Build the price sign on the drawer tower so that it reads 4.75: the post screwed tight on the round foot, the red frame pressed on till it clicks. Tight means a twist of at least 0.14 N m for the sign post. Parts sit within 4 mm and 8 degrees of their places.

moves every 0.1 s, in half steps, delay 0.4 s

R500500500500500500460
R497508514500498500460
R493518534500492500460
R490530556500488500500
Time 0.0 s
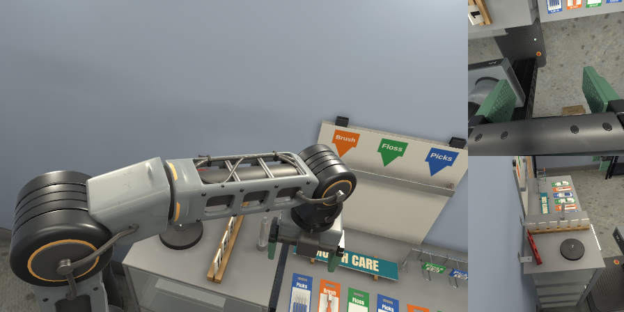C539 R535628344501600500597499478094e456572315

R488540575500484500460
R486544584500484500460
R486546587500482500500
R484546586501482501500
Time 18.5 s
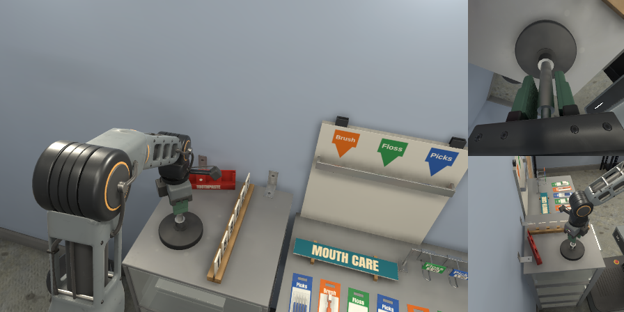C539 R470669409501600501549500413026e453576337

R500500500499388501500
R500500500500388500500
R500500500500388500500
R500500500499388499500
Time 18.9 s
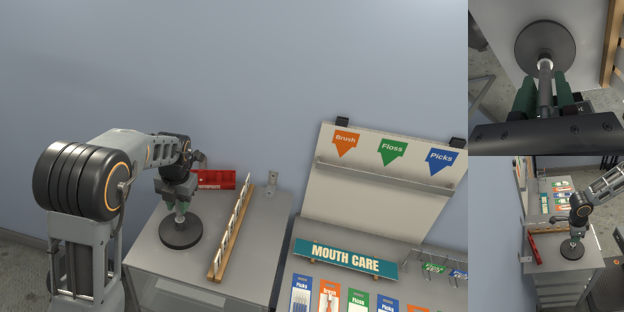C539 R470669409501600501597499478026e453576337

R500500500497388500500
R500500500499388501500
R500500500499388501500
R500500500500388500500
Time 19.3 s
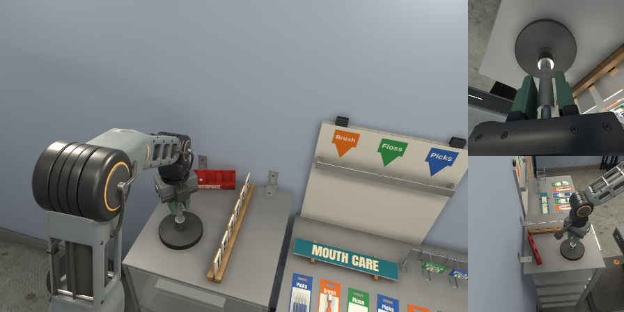C539 R470669409501600501582499557026e453576337

R500500500500388500500
R500500500500390500474
R500500500500410500500
R500500500500436500500
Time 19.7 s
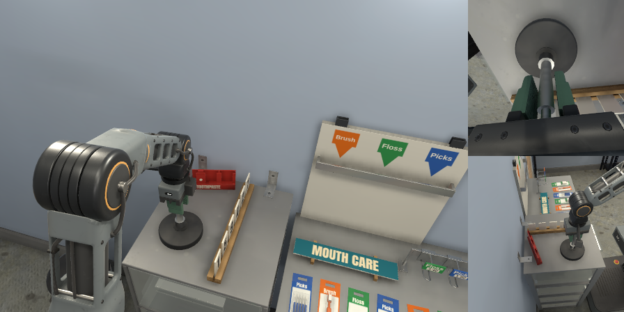C539 R470669409501600500514500599026e453576338

R500500500500464500500
R500500500500490500500
R500500500500522500500
R500500500500550500500
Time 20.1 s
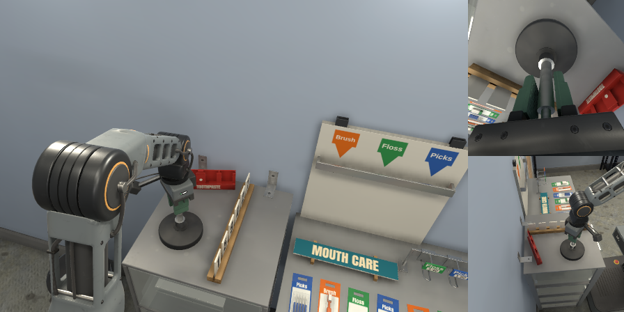C539 R470669409501600501445500583019e453576337

R500500500500578500500
R500500500500600500500
R500500500500610500500
R500500500500612500500
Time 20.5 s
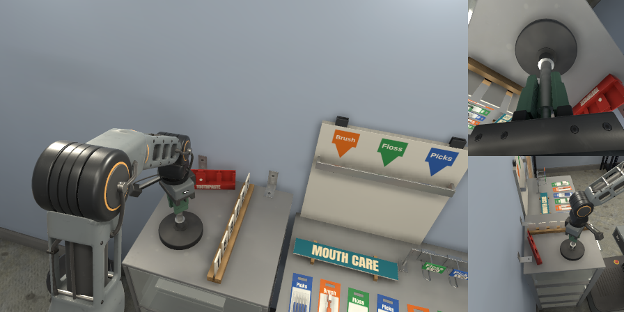C539 R470669409501600501446500584017e453576337

R500500500501612499500
R500500500501612499500
R500500500501610499500
R500500500501612499500
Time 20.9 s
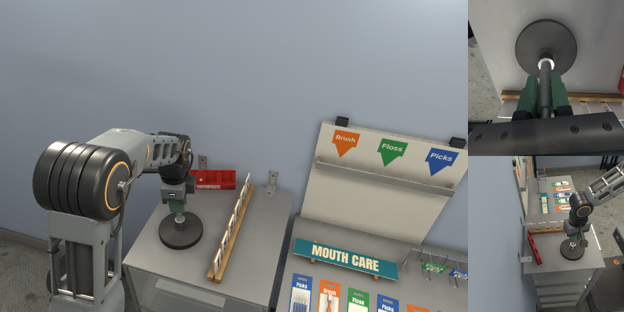C539 R470669409501600500516500599017e453576337

R500500500501612499500
R500500500501614499500
R500500500501612499500
R500500500501612499500
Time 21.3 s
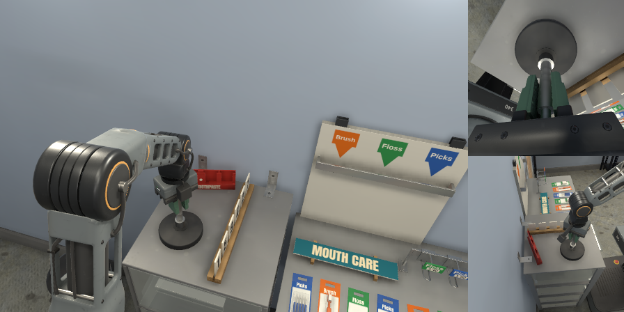C539 R470669409501600500584499555017e453576338

R500500500501612499500
R500500500502612496500
R500500500502612496500
R500500500500612497500
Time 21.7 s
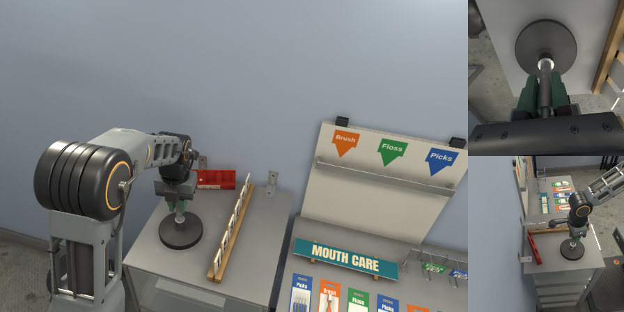C539 R470669409500600500599500484017e454576338

R500500500500612497500
R500500500500612497500
R500500500500612497500
R500500500500612497500
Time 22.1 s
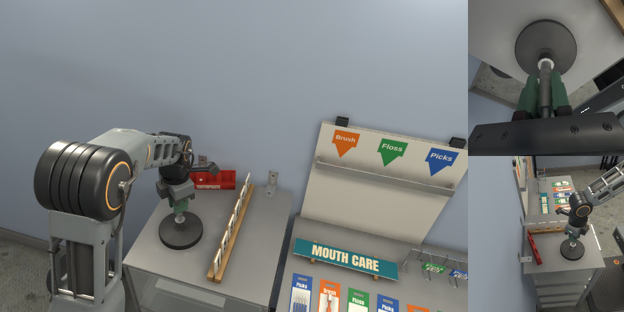C539 R470669409500600500555500417017e454576338

R500500500500612497500
R500500500500612497500
R500500500500612497500
R500500500500608497500
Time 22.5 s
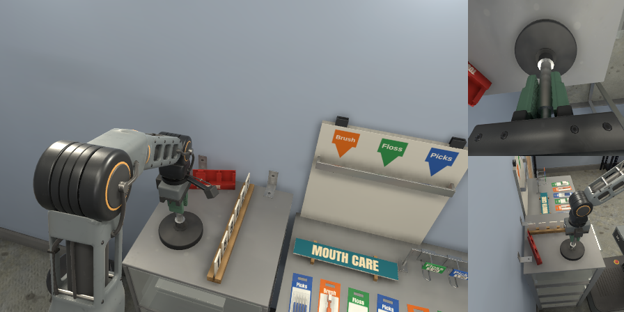C539 R470669409500600501465501406017e454576338

R500500500500588497500
R500500500499564499510
R500500500499536499509
hold
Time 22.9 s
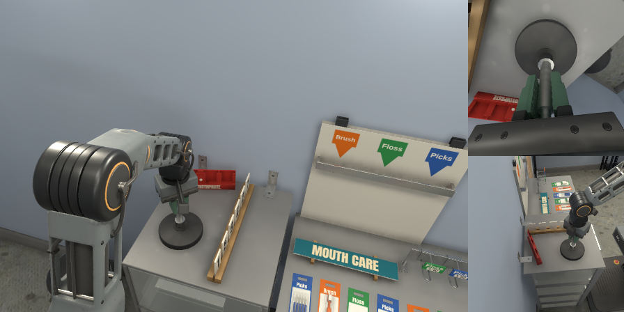C539 R470669409500600501407501463017e454576337

hold
hold
hold
hold
